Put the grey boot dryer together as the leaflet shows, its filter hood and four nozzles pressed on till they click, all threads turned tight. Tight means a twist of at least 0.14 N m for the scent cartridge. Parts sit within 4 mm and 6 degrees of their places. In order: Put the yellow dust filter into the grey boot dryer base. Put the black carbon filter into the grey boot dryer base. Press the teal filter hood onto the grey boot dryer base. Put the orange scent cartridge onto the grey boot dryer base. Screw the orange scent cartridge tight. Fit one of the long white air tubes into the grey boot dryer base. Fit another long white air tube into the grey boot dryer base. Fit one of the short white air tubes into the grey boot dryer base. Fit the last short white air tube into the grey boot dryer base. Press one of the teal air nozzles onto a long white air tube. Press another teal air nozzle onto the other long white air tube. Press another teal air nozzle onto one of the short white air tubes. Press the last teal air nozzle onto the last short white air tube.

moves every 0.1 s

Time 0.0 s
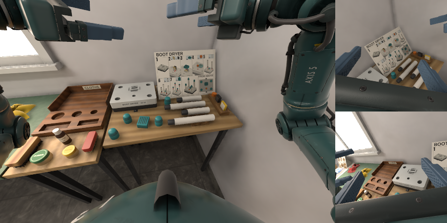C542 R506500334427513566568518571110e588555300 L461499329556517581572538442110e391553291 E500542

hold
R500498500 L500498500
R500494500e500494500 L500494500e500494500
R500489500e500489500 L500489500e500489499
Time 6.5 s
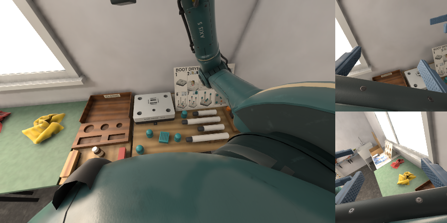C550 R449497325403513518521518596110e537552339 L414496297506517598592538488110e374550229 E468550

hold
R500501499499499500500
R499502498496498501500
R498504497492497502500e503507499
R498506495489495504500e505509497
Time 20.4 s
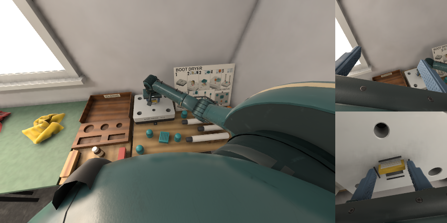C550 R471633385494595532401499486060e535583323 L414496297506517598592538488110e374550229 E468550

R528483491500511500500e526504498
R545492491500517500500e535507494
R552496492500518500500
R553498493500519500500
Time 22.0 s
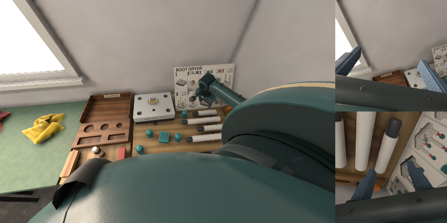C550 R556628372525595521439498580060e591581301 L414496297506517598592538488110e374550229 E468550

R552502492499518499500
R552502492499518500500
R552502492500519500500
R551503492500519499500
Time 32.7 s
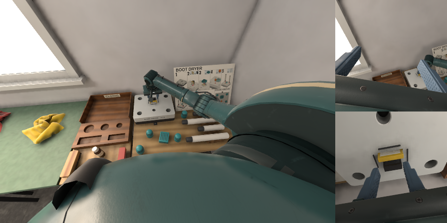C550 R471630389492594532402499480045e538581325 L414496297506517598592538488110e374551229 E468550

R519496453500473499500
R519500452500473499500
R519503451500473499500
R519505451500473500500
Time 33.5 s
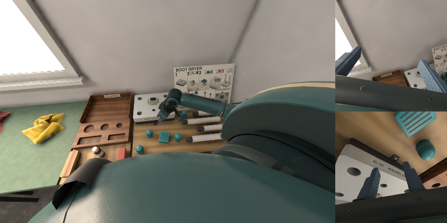C550 R489633345472595516452501412045e577582314 L414496297506517598592538488110e374551229 E468550

R515518457500475500500
R512519463500478500500
R509518472499483499500
R506513482499488499500
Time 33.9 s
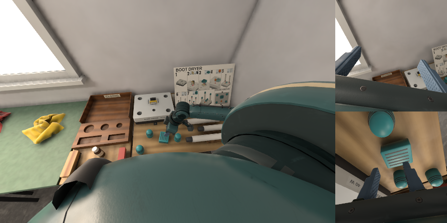C550 R495641328468595506483501401045e586579310 L414496297506517598592538488110e374551229 E468550

R502507492500494500500
hold
hold
R500500501500501500540
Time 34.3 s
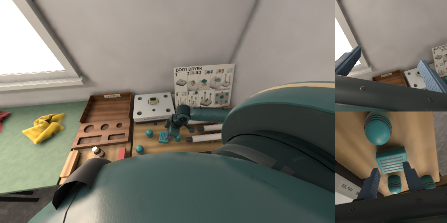C550 R495642326468595504488501401045e586579309 L414496297506517598592538488110e374551229 E468550

R500500501500500500540
R500500500500500500540
hold
hold
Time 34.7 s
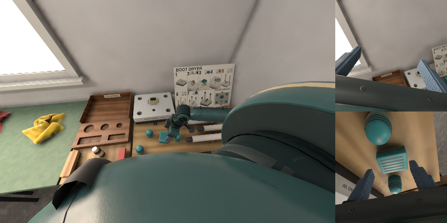C550 R495642326468595505488501401073e586579309 L414496297506517598592538488110e374551229 E468550

hold
hold
hold
hold
R496506500
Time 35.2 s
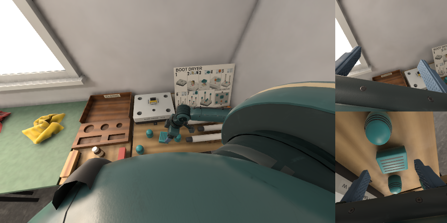C550 R495642326468595505488501401086e586579309 L414496297506517598592538488110e374551229 E468550

R491513500499501500500
R489518500
R490520501500501500500
R493518501500501500500
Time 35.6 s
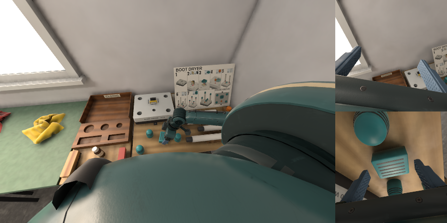C550 R491650326468595504487500401086e581584308 L414496297506517598592538488110e374551229 E468550

R495514500
R497508500
hold
hold
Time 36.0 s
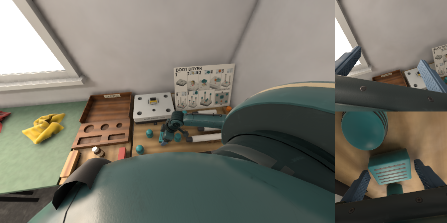C550 R490654327468595504486500401086e579586307 L414496297506517598592538488110e374551229 E468550

R500500500500500500469
hold
hold
hold
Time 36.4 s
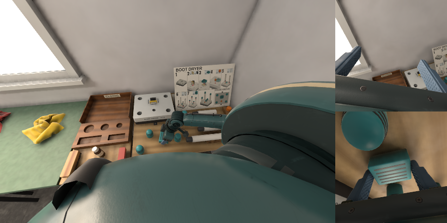C550 R490654327468595504486500401066e579586307 L414496297506517598592538488110e374551229 E468550

hold
hold
R500499500
R500488501500503500500
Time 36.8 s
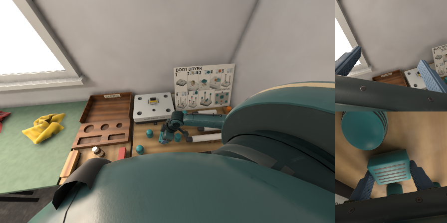C550 R490653326468595504486500401065e579586307 L414496297506517598592538488110e374551229 E468550

R500475503500507500500e503493506
R497467513500514500500e499493509
R492463524500521500500
R489466534500524500500
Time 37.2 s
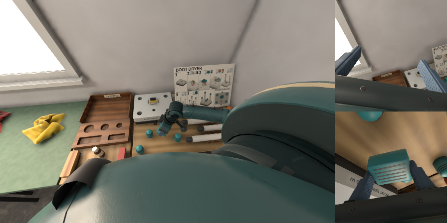C550 R487638334470595512462500408065e579584311 L414496297506517598592538488110e374550229 E468550

R487472541500525500500
R486478546500526500500
R485482548500526500500
R485486549500525500500
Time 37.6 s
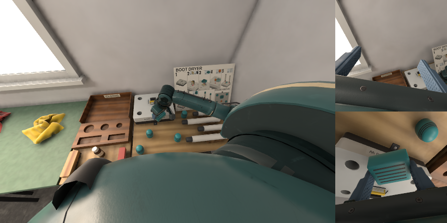C550 R481629355477595522429500429065e566586316 L414496297506517598592538488110e374550229 E468550

R485490549500525500500
R485493549501525500500
R485495549501525500500
R486497548501524500500
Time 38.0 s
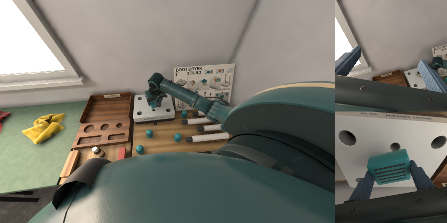C550 R475626374486595528410500457065e548585322 L414496297506517598592538488110e374550229 E468550

R486501545501523500500
R489505536501519500500
R493508526501514500500
R496507514501508500500
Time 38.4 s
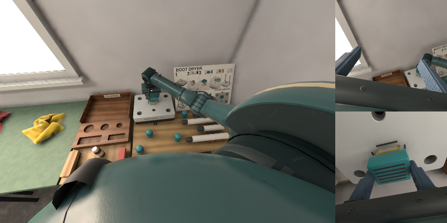C550 R470627390496595531401500485065e532580325 L414496297506517598592538488110e374550229 E468550

R499503505
hold
hold
hold
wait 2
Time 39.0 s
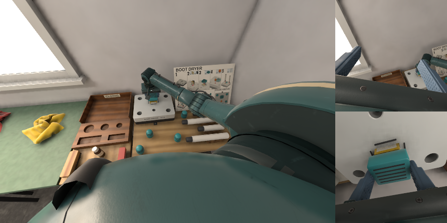C550 R470628391496595532401500487065e530579326 L414496297506517598592538488110e374550229 E468550

R501501499
hold
hold
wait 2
R499501501500499500500
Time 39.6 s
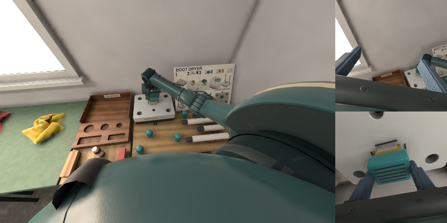C550 R470628391496595532401501487065e531579325 L414496297506517598592538488110e374550229 E468550

R499503501
R499505501
R500505500
R500505500
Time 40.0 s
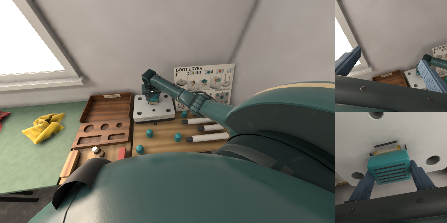C550 R470630391496595532401501486065e530579325 L414496297506517598592538488110e374550229 E468550

R500506500
R500506500
R500506500
R500505500
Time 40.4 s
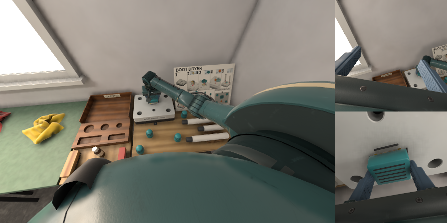C550 R470633391496595532401501486065e530580325 L414496297506517598592538488110e374550229 E468550

R500505499
R500505499
R500506500
R500506501
